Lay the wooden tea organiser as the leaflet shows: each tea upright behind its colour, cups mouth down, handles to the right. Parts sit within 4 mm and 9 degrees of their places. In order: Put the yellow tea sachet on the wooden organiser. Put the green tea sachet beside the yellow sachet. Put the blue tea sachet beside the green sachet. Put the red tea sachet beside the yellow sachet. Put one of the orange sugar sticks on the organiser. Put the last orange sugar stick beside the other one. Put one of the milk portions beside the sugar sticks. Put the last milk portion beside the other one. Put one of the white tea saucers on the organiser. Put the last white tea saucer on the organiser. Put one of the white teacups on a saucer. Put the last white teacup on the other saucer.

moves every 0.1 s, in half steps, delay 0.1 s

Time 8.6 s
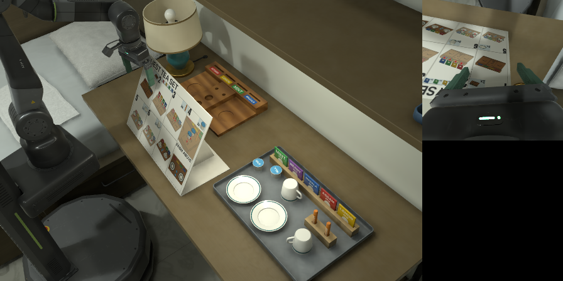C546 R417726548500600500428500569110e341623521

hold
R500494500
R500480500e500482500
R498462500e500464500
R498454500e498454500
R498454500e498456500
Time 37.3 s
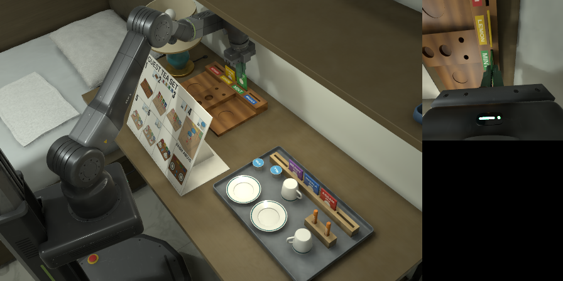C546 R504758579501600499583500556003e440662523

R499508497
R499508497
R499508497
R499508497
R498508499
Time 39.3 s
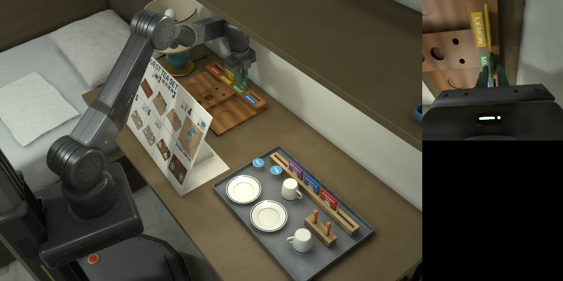C546 R504765579501600499583500556018e441666524

R498476499
R498450499500500500508
R499428497
R500420491
R507422474
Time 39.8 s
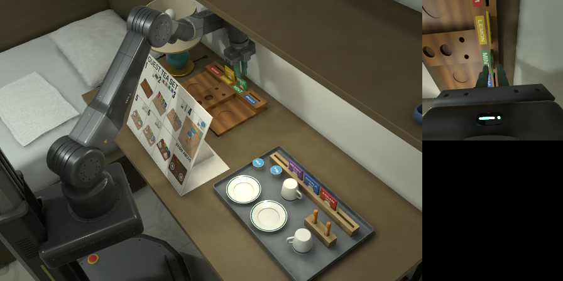C546 R504752579501600499583500556024e439660522

R516434451
R524460424
R533484404
R536498394
R537500393
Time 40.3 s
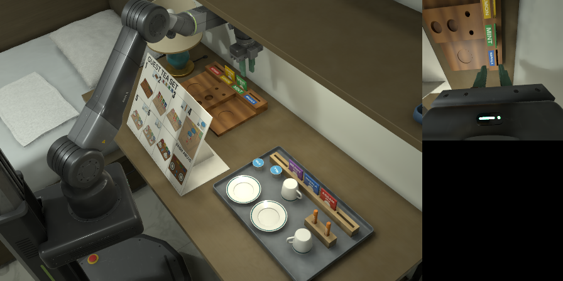C546 R512743559501600499583500556026e441649509

R536498392
R536498392500502500500
R536498394
R536500394
R536500394
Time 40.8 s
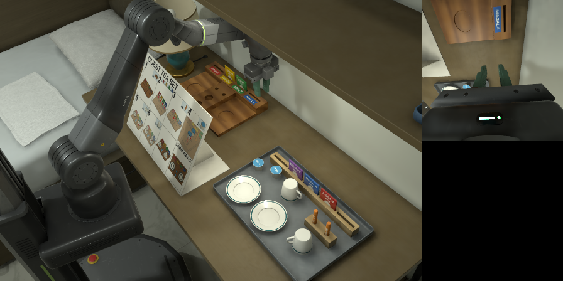C546 R522743530501600500583500555026e447642495

R536500392
R537500393
R536500394
R536500394
R536498394
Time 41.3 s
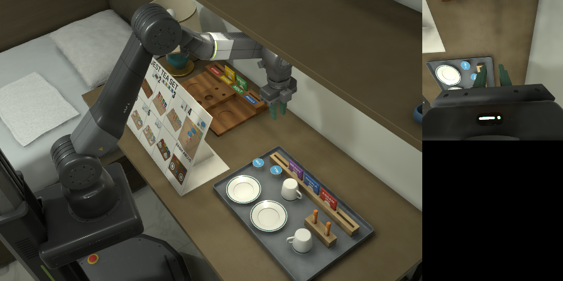C546 R532744504500600500583500555026e452641484

R536498394
R535500396500502500500
R534500395
R535500393
R535500396
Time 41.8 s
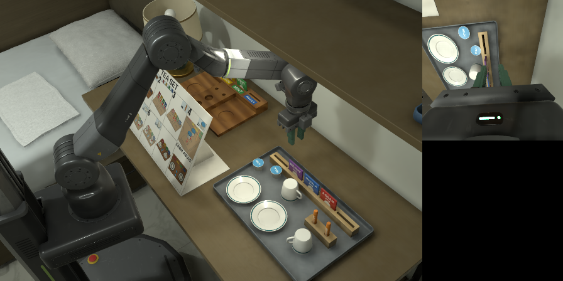C546 R543744473500600500584500555026e460643468

R534504402
R527512423
R518522444
R510534466
R505540480
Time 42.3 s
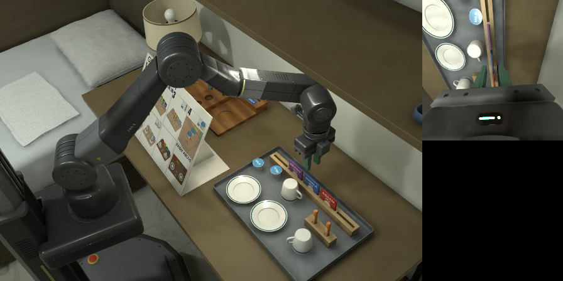C546 R550749454500600500584500555026e467649460

R499534493
R498524499
R497514501
R497506501
R497500501
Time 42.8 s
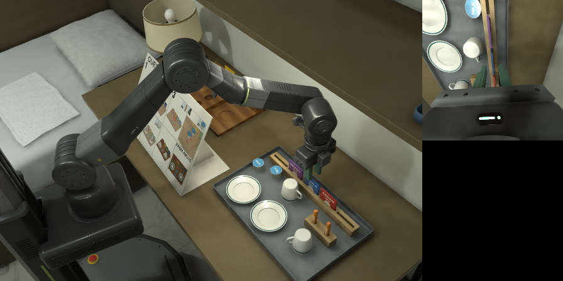C546 R550755453500600500584500555026e469651459

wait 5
R498498503
hold
hold
hold
R497512501
R497526501499500502500
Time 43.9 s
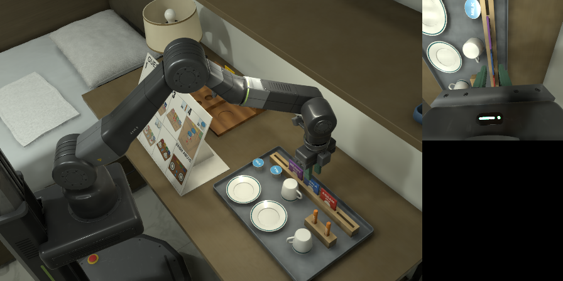C546 R550755453500600500584500555026e469651460

R497536501
R497536501
R497530501
R498520499
R498510499
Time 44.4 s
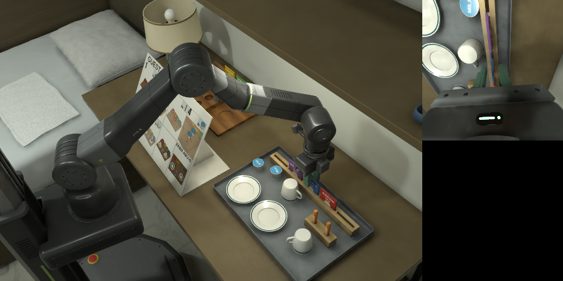C546 R550764453499600499584501555026e472656460

hold
R497498501
R497498501500500500474
hold
hold
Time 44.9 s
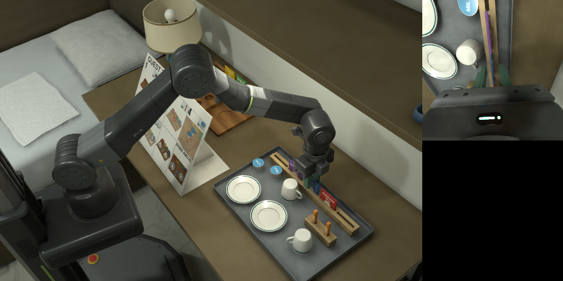C546 R550766453499600499584501555014e472656460

hold
hold
hold
R499480502
R499464502
R497462501
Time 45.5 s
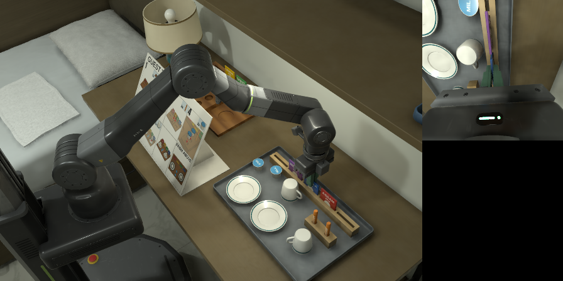C546 R550764453499600499584501555003e472656460

R497472501
R497478501
R498482503
R503484520
R506486542
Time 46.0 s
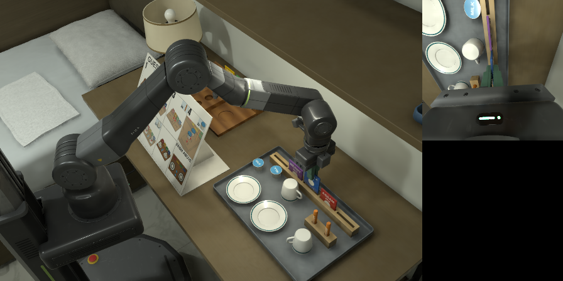C546 R550757453499600500584501555003e470652460

R506492572
R500494594
R487492605
R475488605501498498500
R466486602
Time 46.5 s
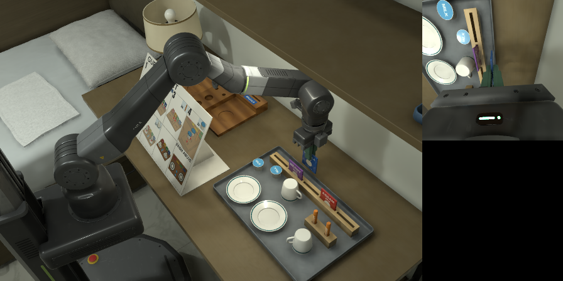C546 R550755473499600499584501555003e468653470

R459486601
R458486600
R457486602
R458486603
R459486601
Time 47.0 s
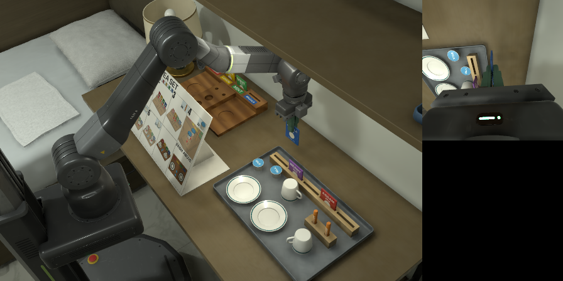C546 R540752501500600499583500555003e460649483

R459486598
R458486600
R459488601
R459488601
R459486598502498501500
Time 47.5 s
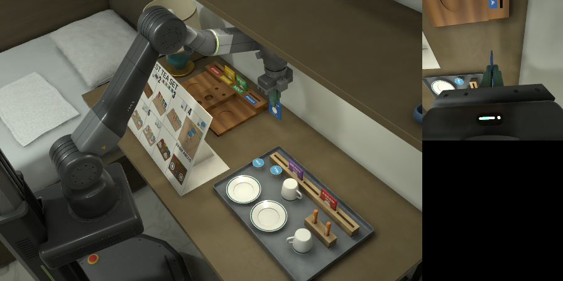C546 R529748529500600499583500555003e453649496

R459486598
R460488597
R463492591
R470504570501500498500
R477518549
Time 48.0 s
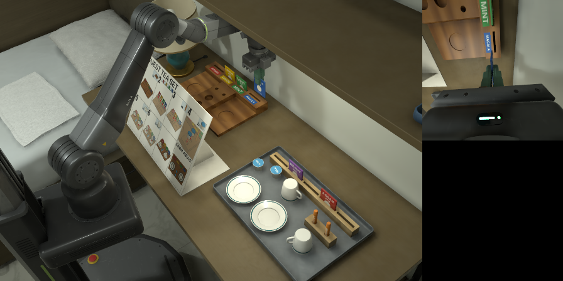C546 R518746558500600500583500556003e445653511

R486530529
R494536515
R497532505
R497524501
R499512497
